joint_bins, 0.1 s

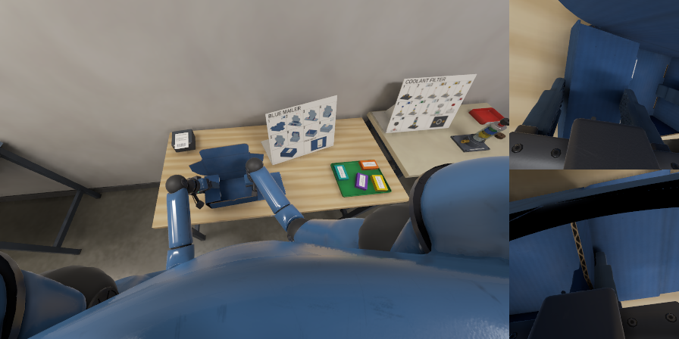R joints -20 8 84 0 -92 20, 462 -77 15, 0 0 -100, 0 -100 0, 6. L joints 2 -4 107 22 -87 4, 466 145 86, 27 -37 -89, 1 -92 38, 68. Torso joints 752. Base. Head -10 60. Camera 93 -11 861, 49 -9 -87, -18 -98 0

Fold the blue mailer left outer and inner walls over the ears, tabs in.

128 128 128 128 128 128 0 115 127 129 107 132 138 185 128 128 128 128 128 128
